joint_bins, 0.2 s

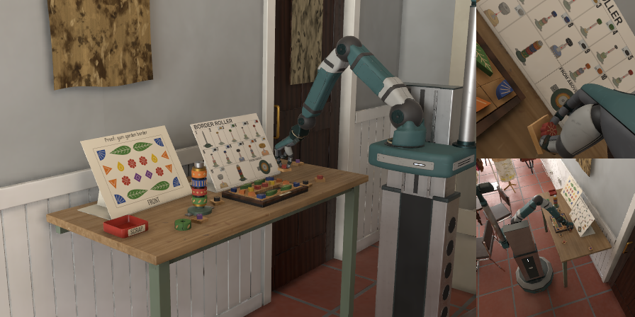R joints 96 43 109 -11 -16, 8 -573 76, -17 -2 -99, 12 -99 0, 10, tips 16 29 124, 15 65 125, 7 44 69. Torso joints 736. Base. Camera 1977 936 674, -72 -65 -23, -67 74 0

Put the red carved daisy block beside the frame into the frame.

112 119 147 119 127 0 128 128 128 128 128 128 128 128 128 128 128 128 128
